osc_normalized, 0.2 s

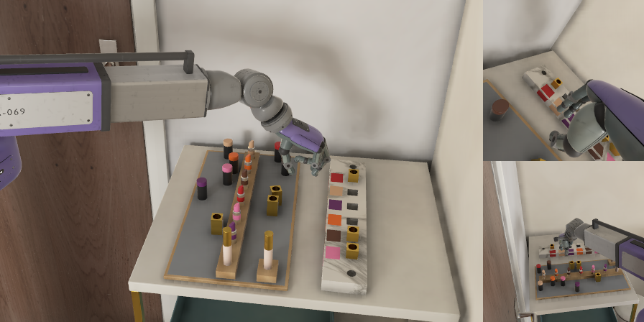R 601 499 903, 1 0 -100, 90 44 1, 32, tips 15 24 122, 24 71 123, 6 71 123, -8 31 77, -18 32 69. Base. Camera 874 -530 1619, -31 77 -55, 93 37 0

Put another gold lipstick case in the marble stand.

[-0.160, -0.145, -0.031, -0.001, 0.002, 0.089, 0.31, 0.000, 0.000, 0.000, 0.000, 0.000, 0.000, 0.000, 0.000, 0.000, 0.000, 0.000, 0.000, 0.000, 0.000, 0.000, 0.000, 0.000, 0.000]
